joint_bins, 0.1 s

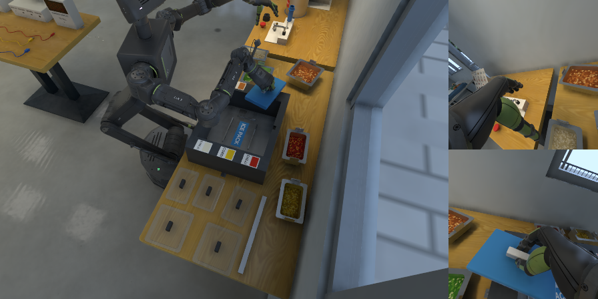R joints 84 24 -73 97 45 -93 103, 578 -47 191, 19 30 -93, 86 -50 1, 13, tips 15 31 124, 24 59 126, 6 60 126, -10 43 56, -22 42 51. L joints 66 63 -38 102 48 -85 50, 562 406 258, 27 -2 -96, -88 -42 -24, 96, tips 15 12 123, 21 -106 124, 4 -106 125, -13 -107 122, -28 -104 102. Torso joints 314. Base. Camera 478 -984 1065, -6 54 -84, 99 10 -1

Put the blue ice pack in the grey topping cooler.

128 127 128 127 128 128 128 1 128 127 128 128 128 128 128 128 128 128 128 128 128 128 128 128 128 128 127 128 129 128 255 128 128 128 128 128 128 128 128 128 128 128 128 128 128 128 128 118 105 133
